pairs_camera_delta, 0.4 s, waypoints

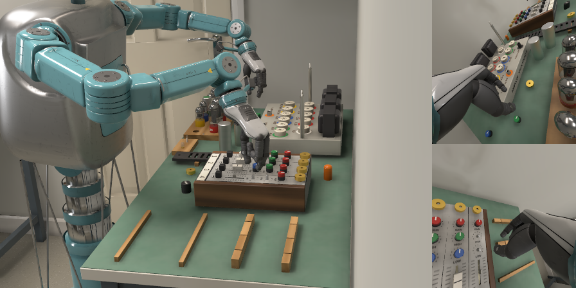R 86 41 1321, 0 90 44, 57 36 -74, 12, tips 15 28 124, 15 66 125, 6 44 75. L 129 -175 1939, -1 95 30, -60 -25 76, 20, tips 15 -22 124, 15 -71 125, 7 -44 74. Base. Camera 643, -6 -93 -36

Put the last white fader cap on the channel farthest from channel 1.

R: position x=-77 y=+15 z=-38 rotation rx=-4.2 ry=-26.6 rz=-13.8 grip=-1 thumb thumb_x=+0 thumb_y=+0 thumb_z=+0 index index_x=+0 index_y=+0 index_z=+0 middle middle_x=+0 middle_y=+0 middle_z=+0 | L: position x=+2 y=+2 z=+92 rotation rx=-2.8 ry=+4.3 rz=+7.2 grip=+1 thumb thumb_x=+0 thumb_y=+0 thumb_z=+0 index index_x=+0 index_y=+0 index_z=+0 middle middle_x=+0 middle_y=+0 middle_z=+0 | base forward=+0 left=+0 turn_left=+0.0
